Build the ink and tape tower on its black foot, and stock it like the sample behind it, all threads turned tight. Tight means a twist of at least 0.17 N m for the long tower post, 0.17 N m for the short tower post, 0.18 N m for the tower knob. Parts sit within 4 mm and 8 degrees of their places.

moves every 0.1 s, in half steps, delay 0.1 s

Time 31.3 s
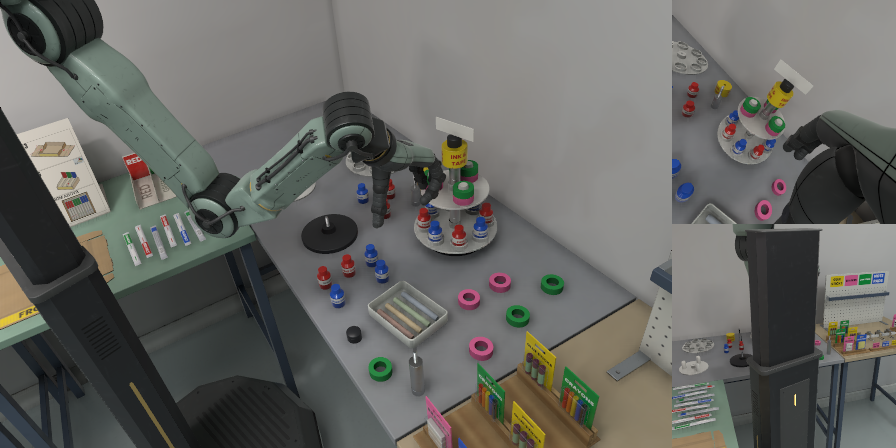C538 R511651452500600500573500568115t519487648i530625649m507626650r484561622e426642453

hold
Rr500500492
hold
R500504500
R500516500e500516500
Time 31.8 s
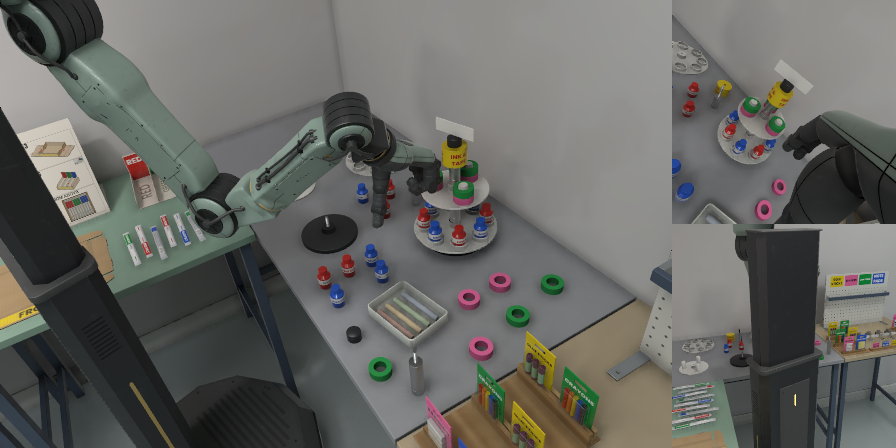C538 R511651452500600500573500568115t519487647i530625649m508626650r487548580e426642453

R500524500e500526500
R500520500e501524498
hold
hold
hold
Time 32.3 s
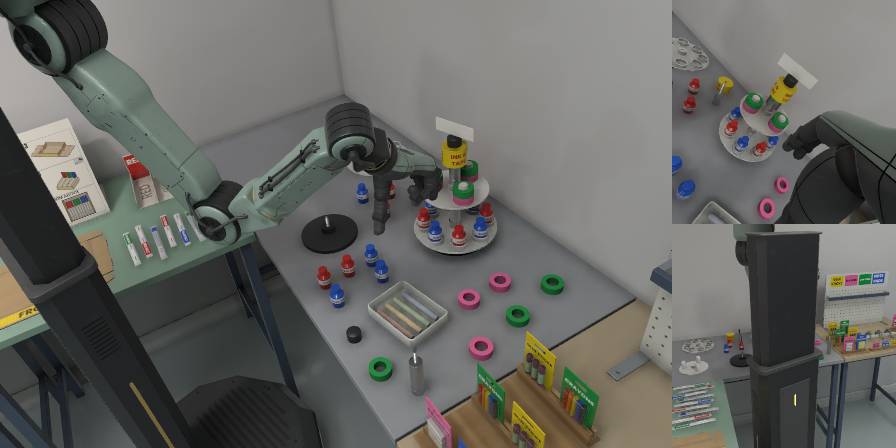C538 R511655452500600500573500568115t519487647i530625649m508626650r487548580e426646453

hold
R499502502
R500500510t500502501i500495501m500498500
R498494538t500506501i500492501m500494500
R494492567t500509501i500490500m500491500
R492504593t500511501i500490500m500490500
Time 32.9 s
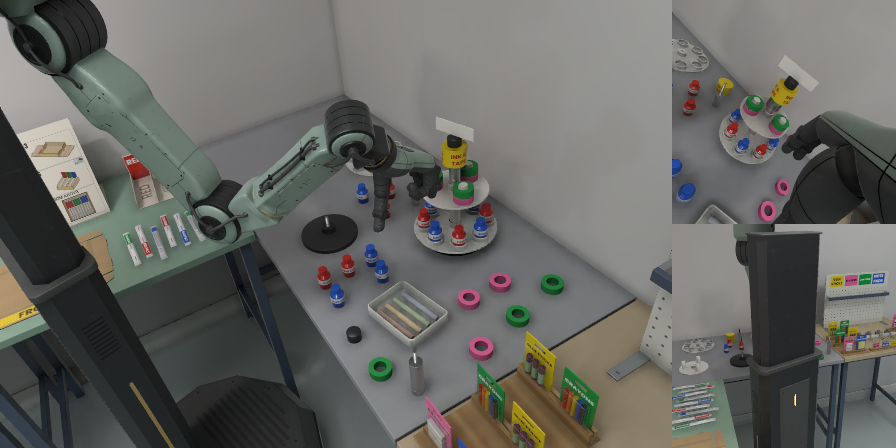C538 R511655456500600500573500568114t519489648i530619650m508623650r487548580e425647455

R493518606t500509501i500490500m500490500
R494526609t500506500i500490500m500490500
R493528606t500503498i500490500m500489500
R493530606t500502498i500490500m500489500
R493532606t500506500i500490500m500489500
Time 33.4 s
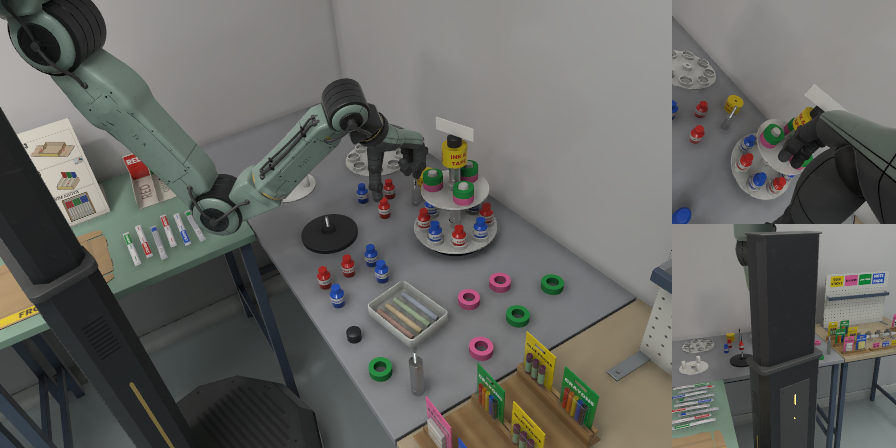C538 R509659483500600499573501568083t520502649i530603650m508606650r487548580e420651467

R493534606t500509500i500489500m500489500
R493534606t500510500i500495500m500490500
R491534605t500511500i500496500m500495500
R491534605t500511500m500497500
R493534603t500501500i500498500
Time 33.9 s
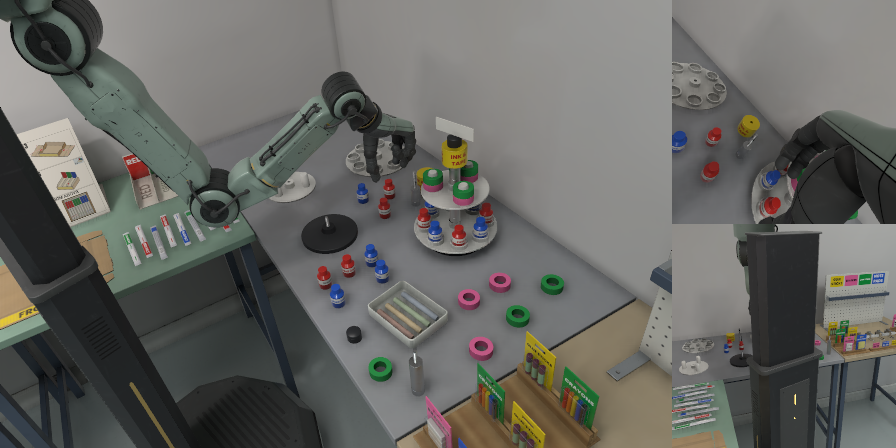C538 R507668512500600499573501568057t520514649i530590650m508590650r487548580e414653478

R494536604t500507499i500495499m500494499r500500498
R493538606t500501500i501500500m500499500r500500499
R493536606
R494536604t500502500r500500501
R494536604503502500500i500501500m500501500
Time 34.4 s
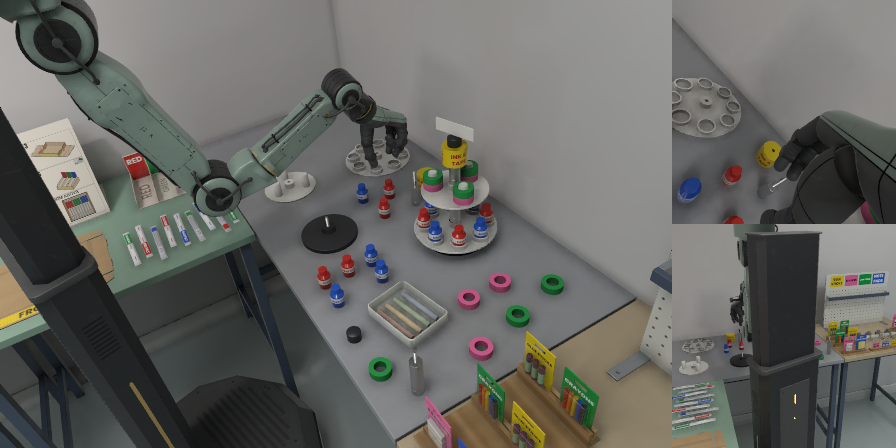C538 R505678541500600499573501568048t520521649i531588650m508587650r487548579e413653487

R493538603
R493538603
R495538603
R495538603
R494538604
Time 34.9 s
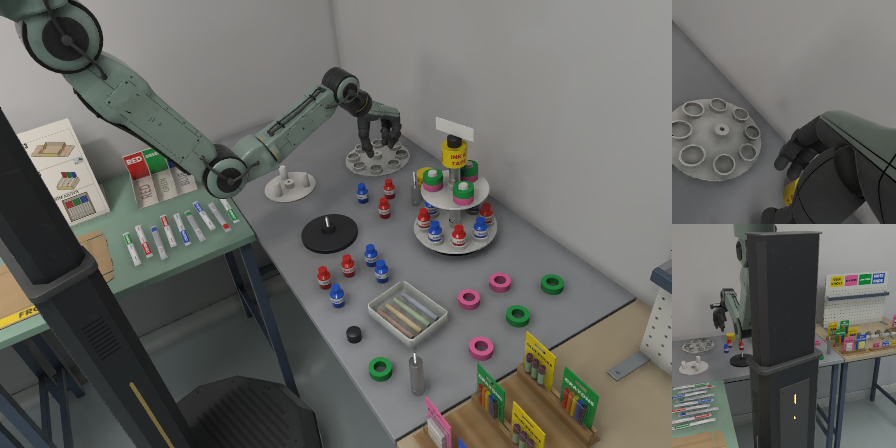C538 R503689570499600499574501568046t520523648i531589650m508588650r487548580e415649498

R494538604
R495538603
R496538598
R497536586
R497528566
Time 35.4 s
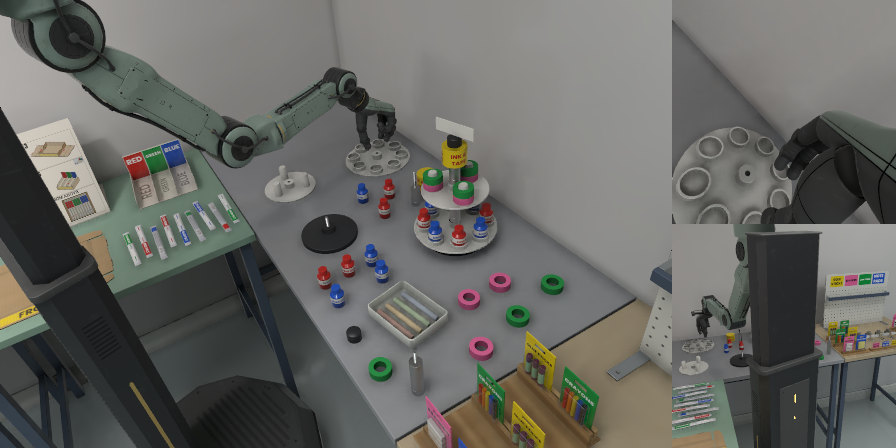C538 R501700598499600499573501568046t520523648i531589650m508588650r487548580e421640515

R498514533
R501502508
hold
hold
R501500498
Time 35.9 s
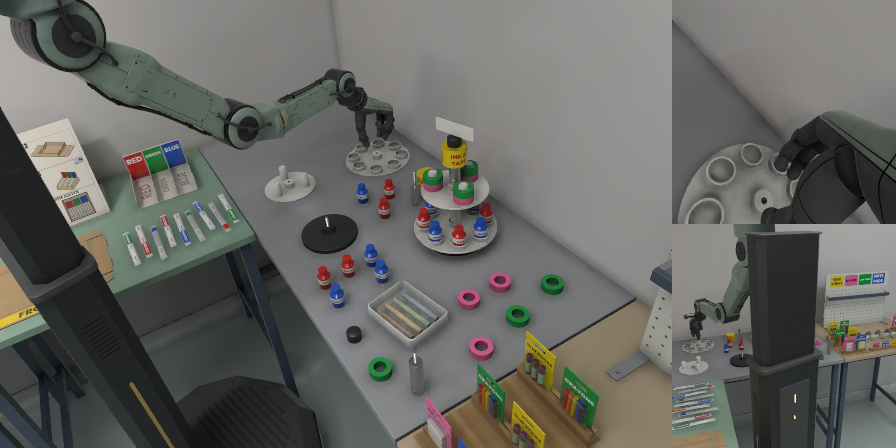C538 R500704607500600500574500568046t520523648i531589650m508588650r487548580e423635521

hold
R501512498
R503528495
R503536495
R501536498
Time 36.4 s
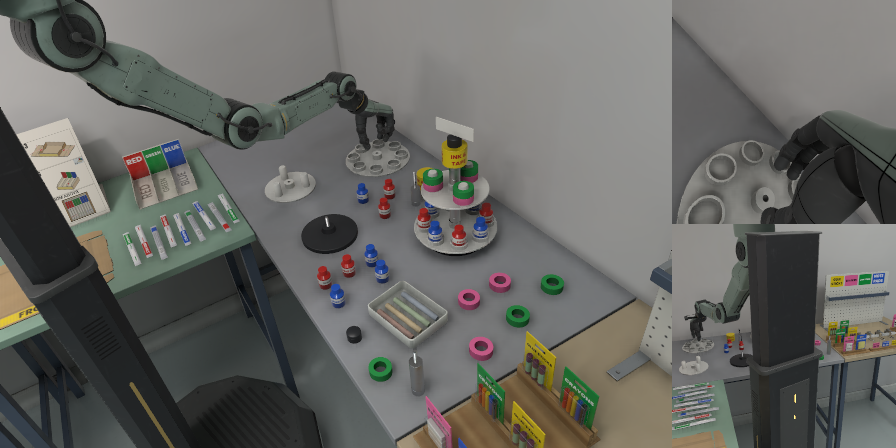C538 R501707607500600500574500568046t520523648i531589650m508588650r487548580e424635521

R500530500
R500522500
R500514500
hold
hold
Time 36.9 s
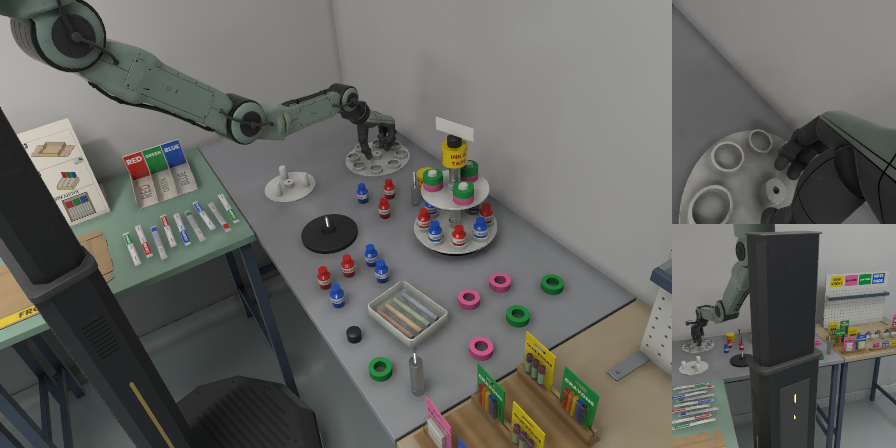C538 R501714607500600500574500568046t520523648i531589650m508588650r487548580e425633523

hold
R499502502
R499508502
R500510500
R500510500
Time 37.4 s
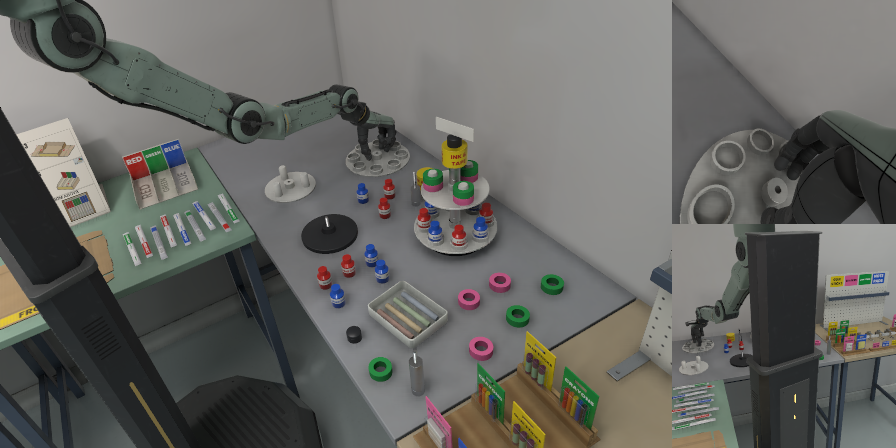C538 R501715607500600500574500568046t520523648i531589650m508588650r487548580e425632523

R500510500
R500510500
R500510500
R498512499
R502502501
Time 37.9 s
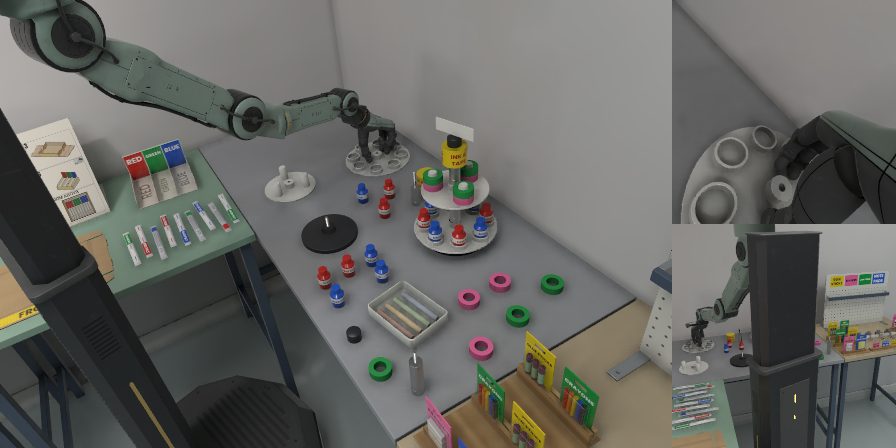C538 R501717607500600501574500568047t520523648i531588650m508588650r487548580e426631524

R500502500
hold
hold
hold
hold
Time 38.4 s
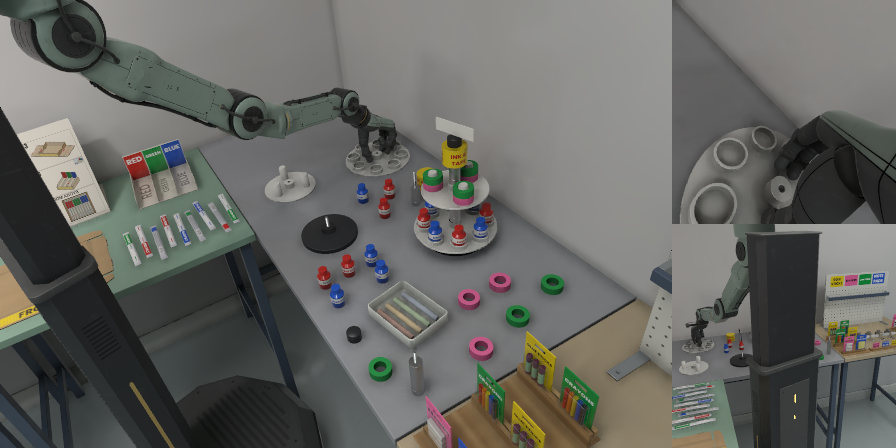C538 R501717607500600500574500568046t520524648i531589650m508588650r487548580e426631524

R498502499i499500500
R498500499
R498498499t499500501
hold
hold
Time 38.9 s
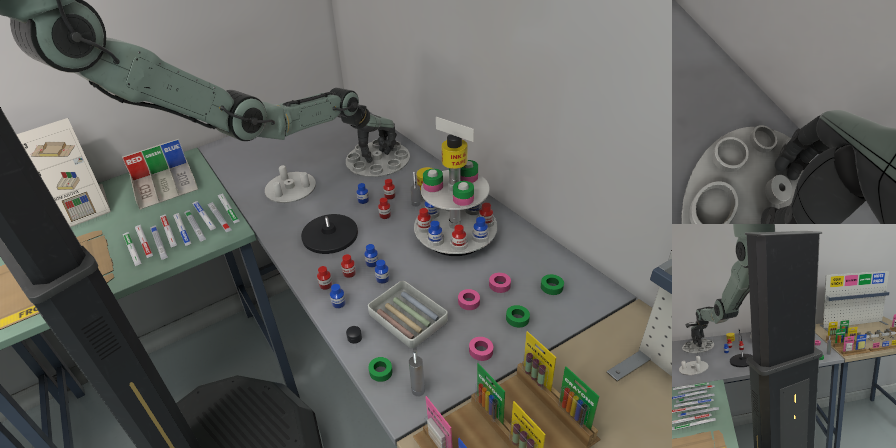C538 R501717607500600500574500568046t520524649i530589650m508588650r487548580e426632524

Ri501500500
Rt500499499
Rt500504499i500498500m500499500
Rt500507499i500495500m500495500
Rt500505500i500495500
Rt500504500i500495500m500495500
Rt500503500i500495500m500495500
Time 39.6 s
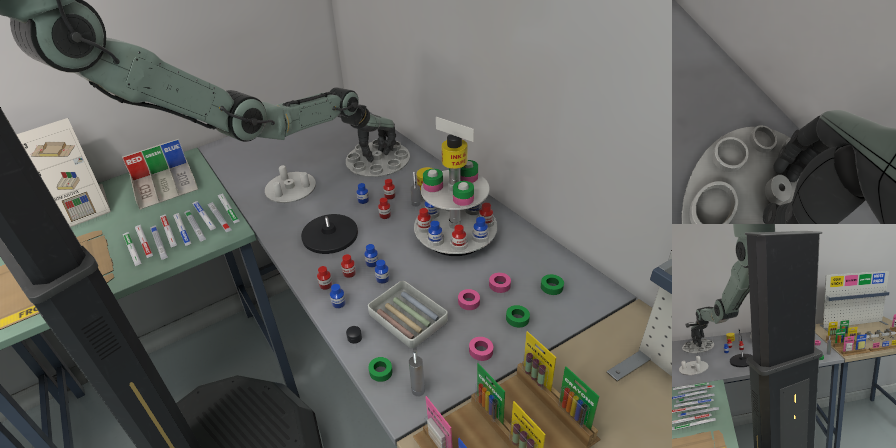C538 R501717607500600500574500568036t519529648i531584650m508584650r487548580e426632524

Rt500503500i500495500m500495500
Rt500503500i500495500m500495500
Rt500504500i500495500m500495500
Rt500504500i500495500m500495500
Rt500499500i500499500m500495500
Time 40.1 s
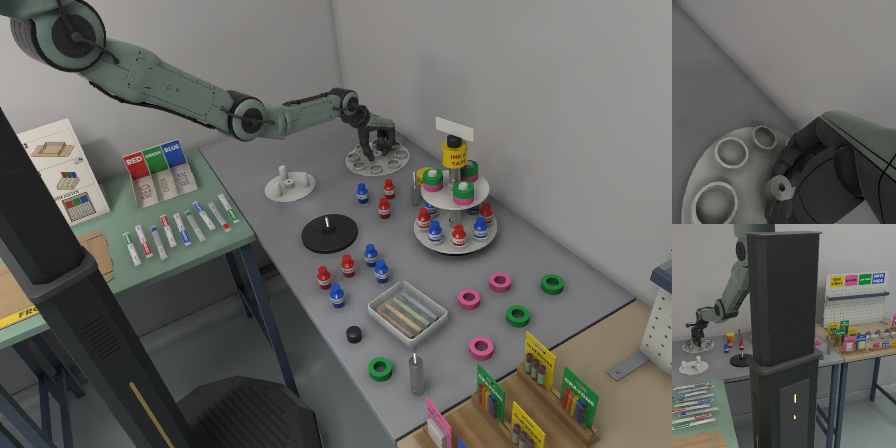C538 R501717607500600500574500568025t519533649i531577650m508577650r487548580e426632524

Rt500505499i499497499m500498499
Rt501516496i499493498m500495497r500500497
Rt502524493i499489497m500492496r500500496
Rt502518495i499491497m500493497
R500496500t502518495i498490497m499492497r500500497
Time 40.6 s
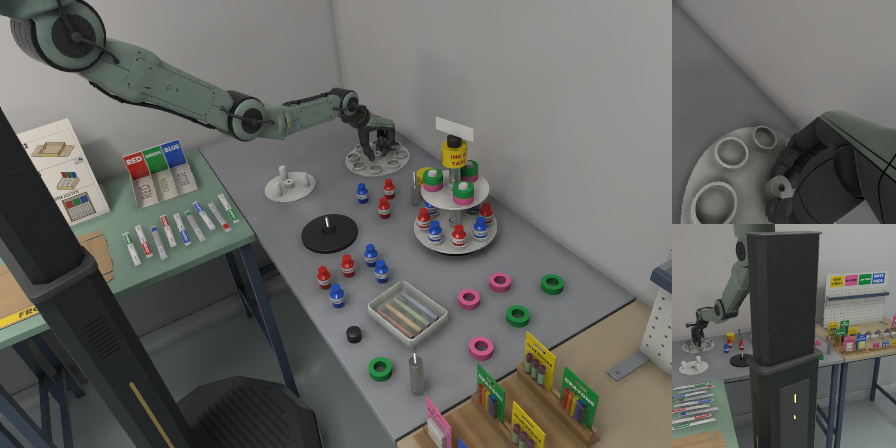C538 R501717607500600500574500568021t519535648i531575650m508575649r487549577e426632524

R500474500r500500497
R502450497r500500497
R507438480t502521494i499488497m500491497r500500497
R507436459497498500500t503524492i498487496m500490496r500501497
R513444440t503526491i498486495m500488495r500501497
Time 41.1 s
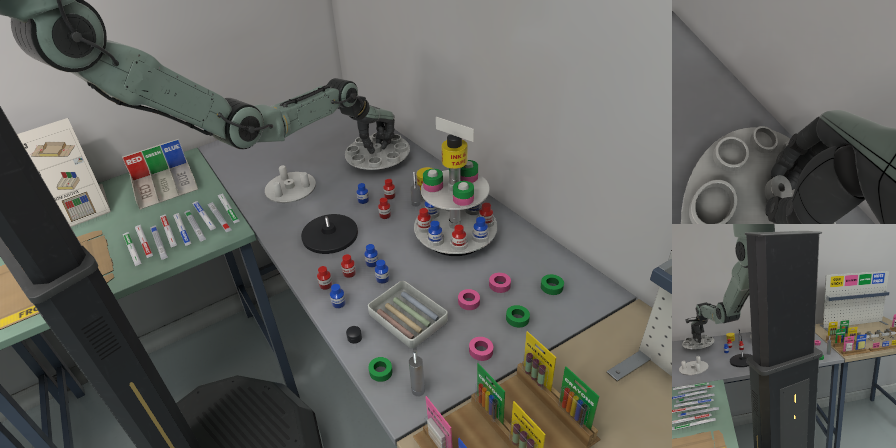C538 R501708605500600500574500568020t519536648i531575650m507574650r487549572e423636520

R518456430500498500500r500501497
R520468421r500501498
R518474420499498502500
R517486428499498502500r499502499
R515494442
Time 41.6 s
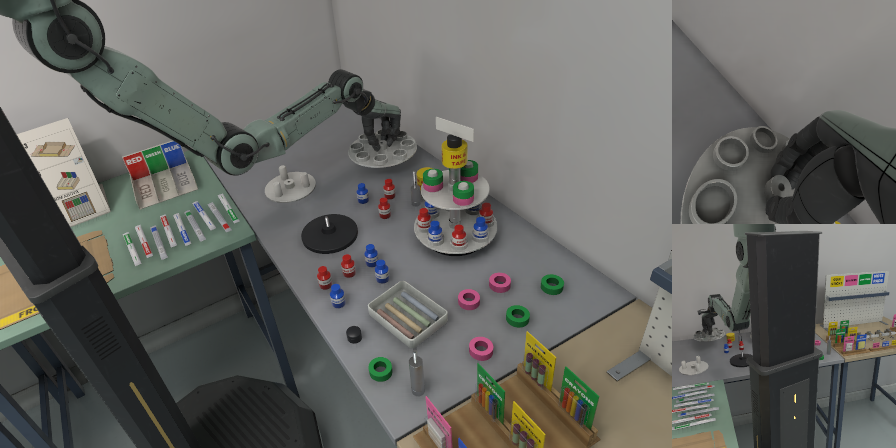C538 R506697586500600500572500569020t519536648i531575650m508574650r487550568e420644507

R510498465500498500500
R504500488
hold
hold
hold
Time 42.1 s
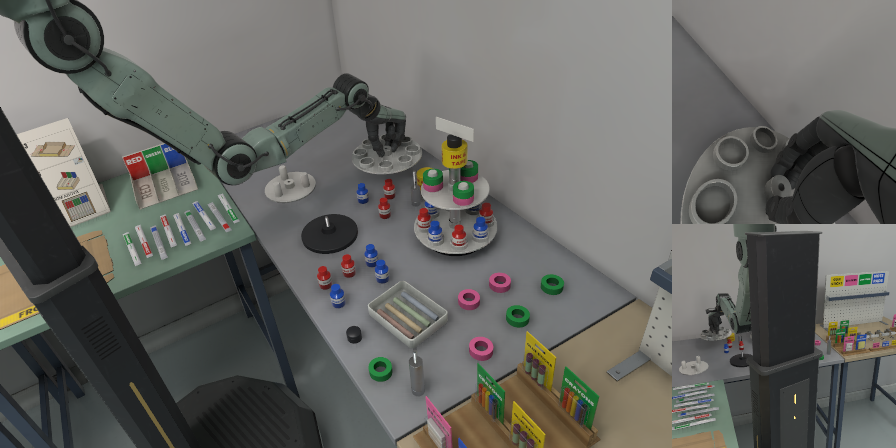C538 R508696578500600500571500570020t519536648i531575650m508574650r486552568e420646503

B494500500
B484500500
B471500500
B460500499
B452500499
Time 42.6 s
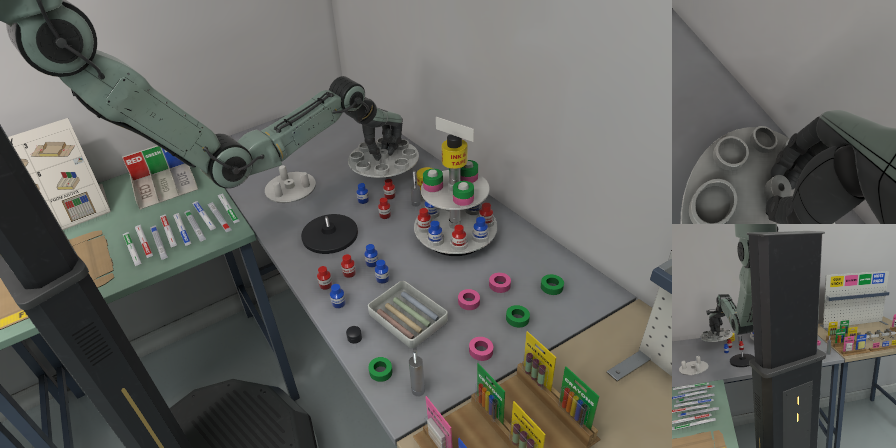C538 R504697574500600499571501570020t519536648i531575650m508574650r486552568e415646499

B448500499
B446500499
B446500499
B450500499
R498498499 B458500499
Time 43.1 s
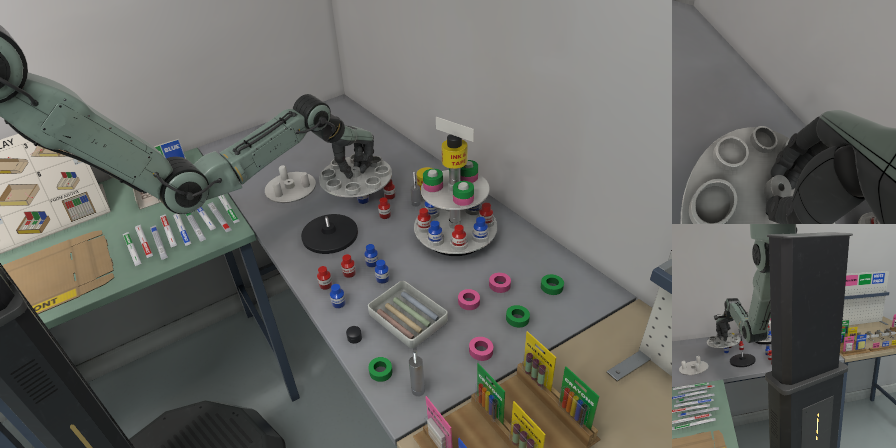C538 R483696554500600500572500570020t519536648i531575650m508574650r486552568e394646479

B467500500
B478500500
hold
R503502502499500502500
hold
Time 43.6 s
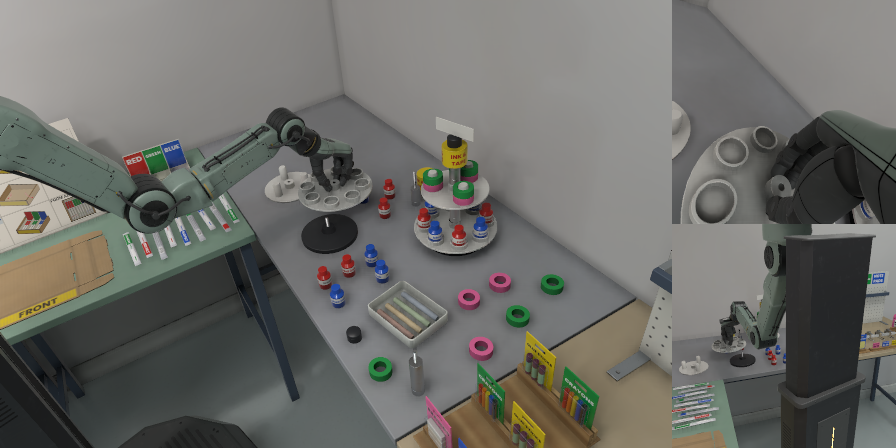C538 R471696542501600500572500570020t519536648i531575650m508574650r486552568e383646469

R502500501
hold
hold
hold
hold
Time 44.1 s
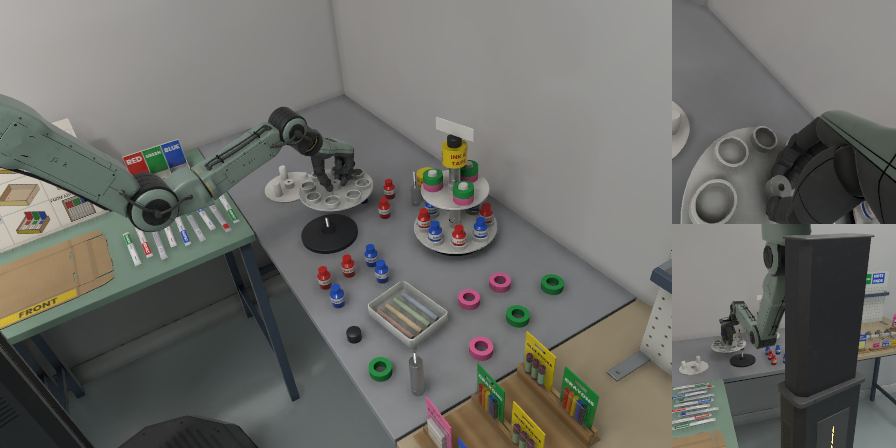C538 R471696543500600500572500570020t519536648i531575650m508574650r486552568e384646469

R504494481
R507486456500498500500
R512490435500496500500
R516500423
R517506418500498500500
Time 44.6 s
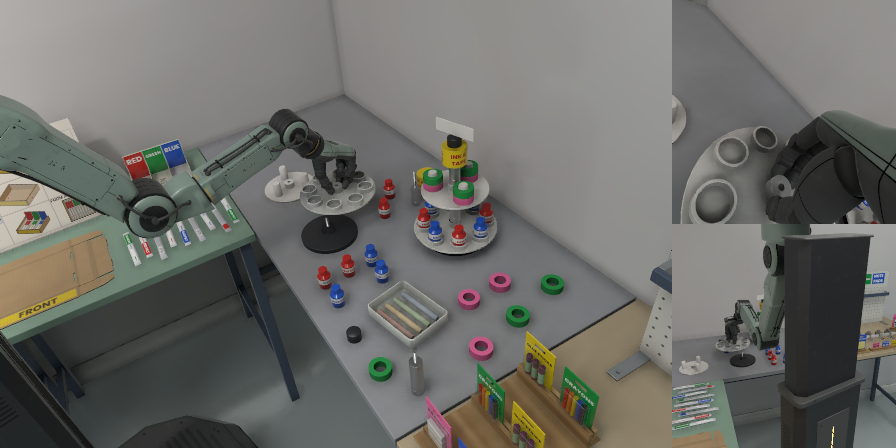C538 R473695535500600500571500571020t520536648i531575650m508574650r486552568e383647465

R517510421500498500500
R513514433499498502500
R509514450500498500500
R504510471
R501502491
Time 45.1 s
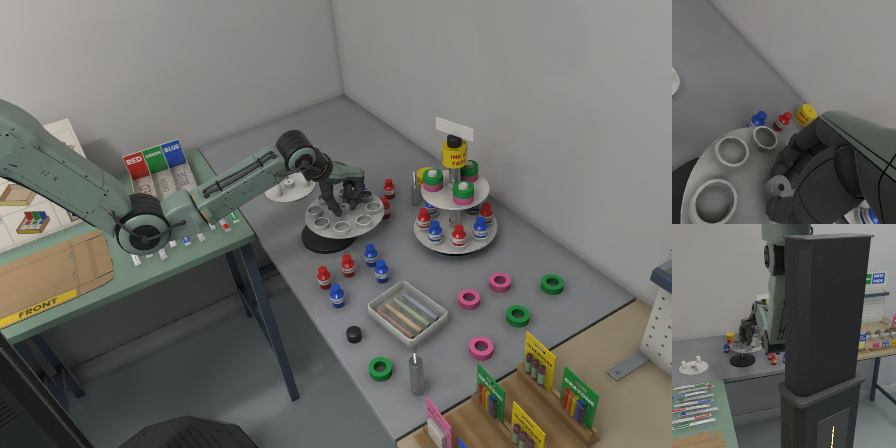C538 R477698515500600500569500572020t519536648i531575650m508574650r486552568e381651455

hold
hold
R485500507
R470502515
R459504520
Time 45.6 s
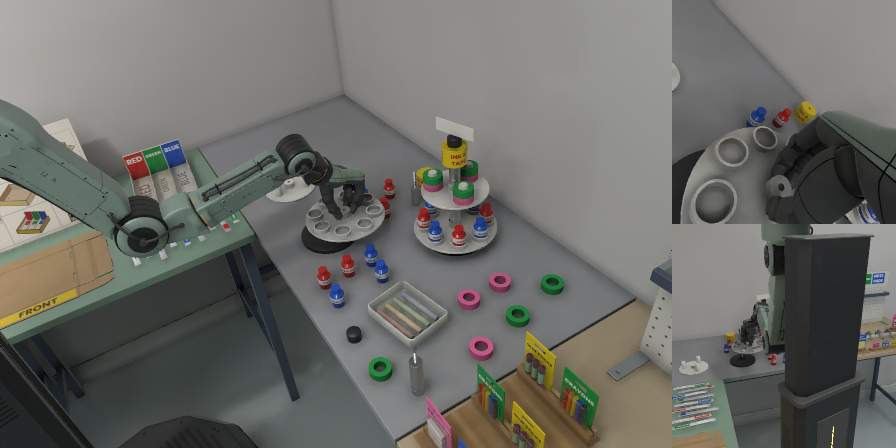C538 R476699515500600500569500572020t520536648i531575650m508574650r486552568e380651455

R454504523
R458502521
R466502517499500502500
R481500509
hold
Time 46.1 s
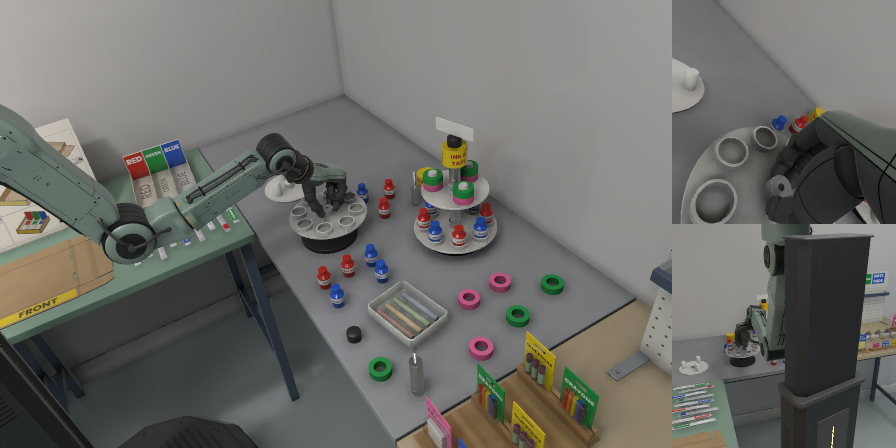C538 R465700521500600499569501572020t520536648i531575650m508574650r486552568e372654455

hold
R500500500
hold
R500502500500496500500
R500506500500492500500
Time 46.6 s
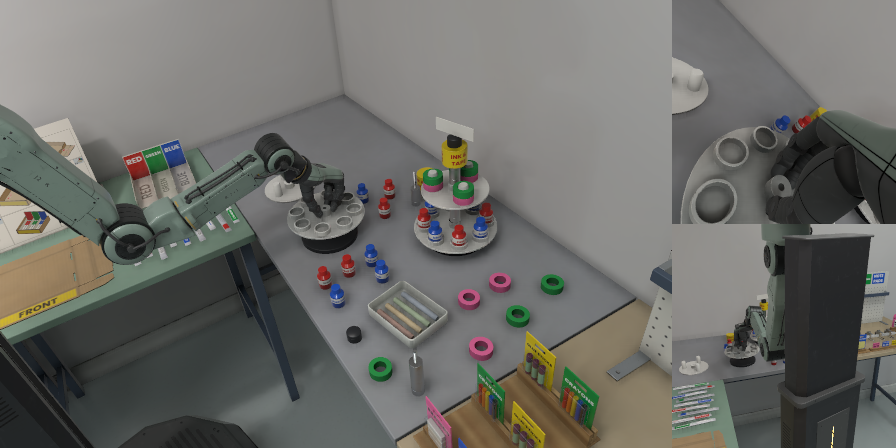C538 R464700521500600499569501572020t520536648i531575650m508574650r486552568e372654455

R500508500
R500510500
R500508500
R500508500
R498508499
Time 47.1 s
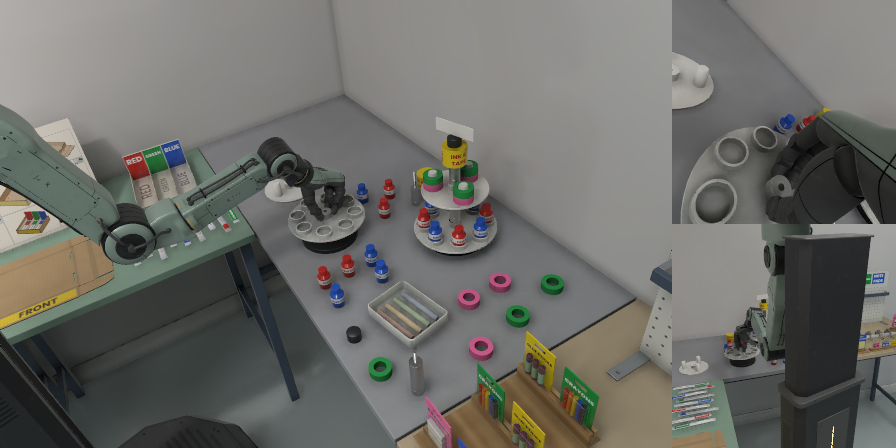C538 R464703521500600499567501575020t520536648i531575650m508574650r486552568e373654455

R498510499
R500508500
R500508500
R500508500
R500508500
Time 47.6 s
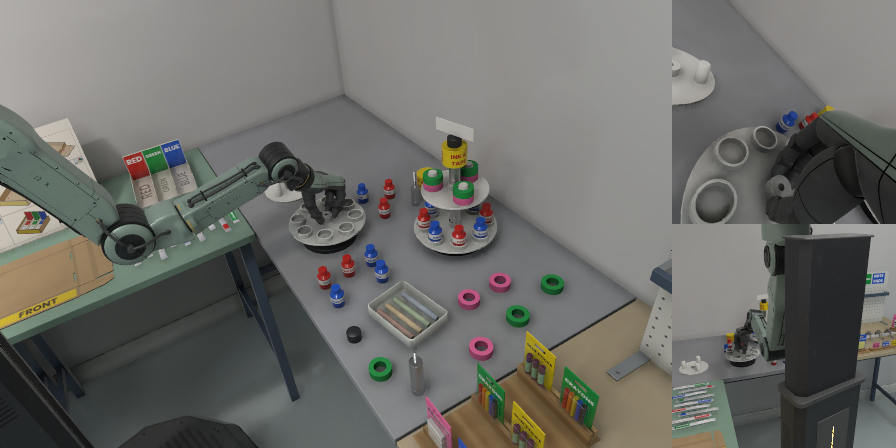C538 R464706521500600499567501575020t520536648i531575650m508574650r486552568e372654455

R500508500
R500508500
R498508499
R500508500
R500508500
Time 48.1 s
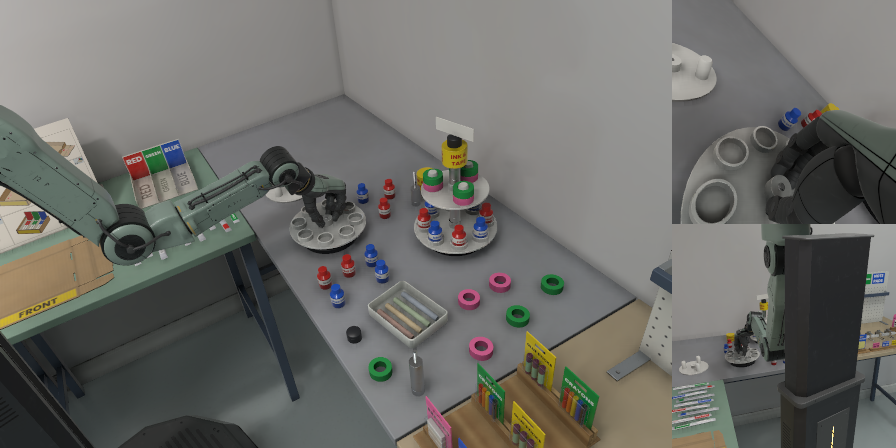C538 R464709521500600499567501575020t520536648i531575650m508574650r486552568e372654455

R500506500
R498504499
hold
hold
hold
R500502500t502513497i499493498m500494498
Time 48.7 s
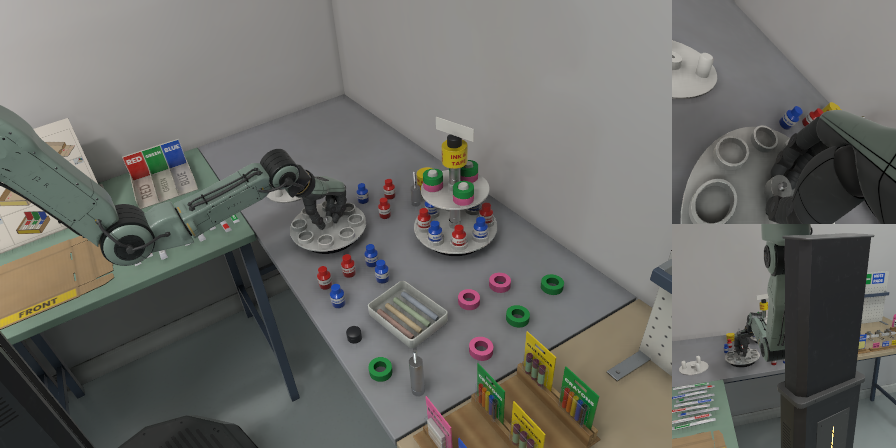C538 R464709521500600499567501575020t520536648i531575650m508574650r486552568e372654455

R500502500500502500500t500501500i500500501m500499500
Rt500499500i500501500m500501500
R499502502500500500500
Rt500500499i500501499m500501499
Ri500501500m500501500
Rt500496500i500506500m500506500r500500501
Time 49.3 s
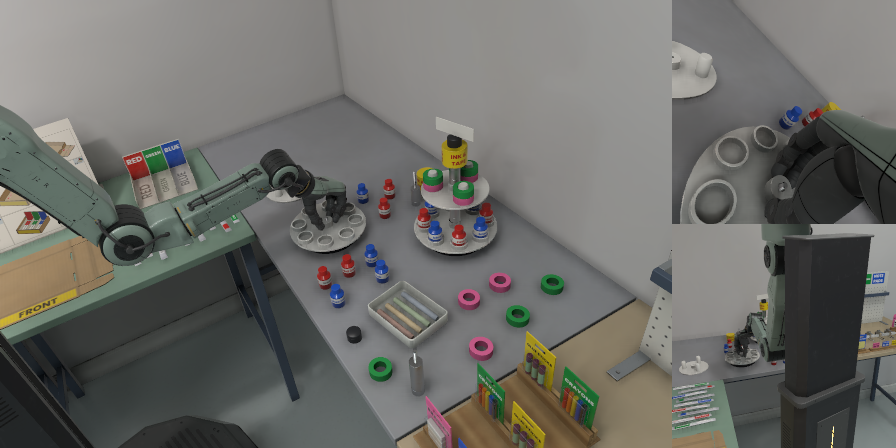C538 R464709521500600500567500574024t520533649i531577650m508575650r486552568e372654455

Rt500492500i499510500m500511500r500498505
Rt500491500i499513499m500511500r500499506
R501494498t500495500i499510499m500506500r500499506
R503470492i500506500r501499506
R507446480i500498500r501498505
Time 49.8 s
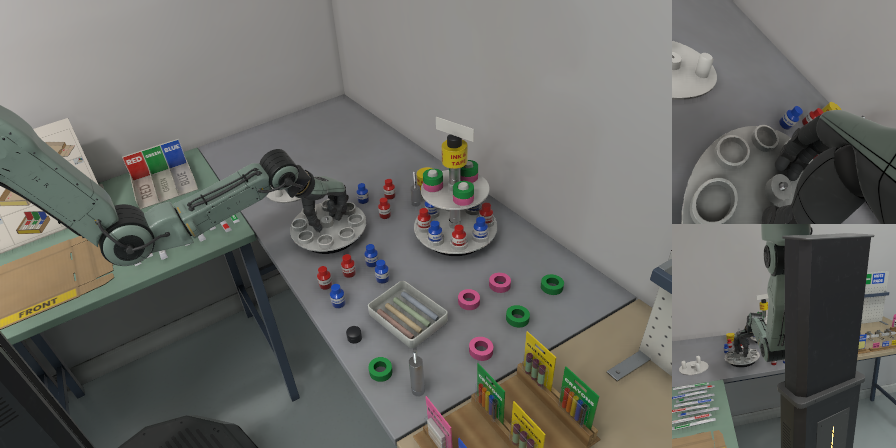C538 R464709521500600500567500574045t519525648i530590649m508587650r486550574e372654455

R520444448500508500500i501496501r500499504
R531456416500516500500r500499502
R535470402500520500500
R538478399499520502500i500499500
R536482398499520502500
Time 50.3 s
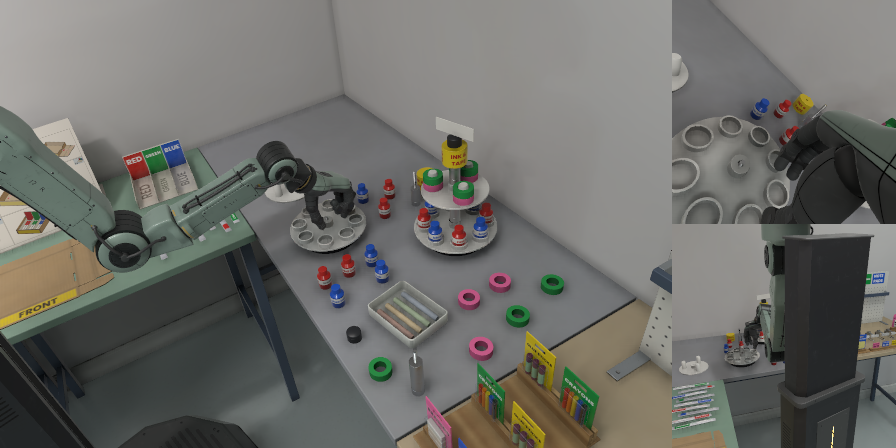C538 R470697504500600500574500567044t519525648i531588650m508588650r487548580e372655450

R536484398500520500500
R536486398498520499500
R536486398497520500500
R536486398497522500500
R536488398498522499500
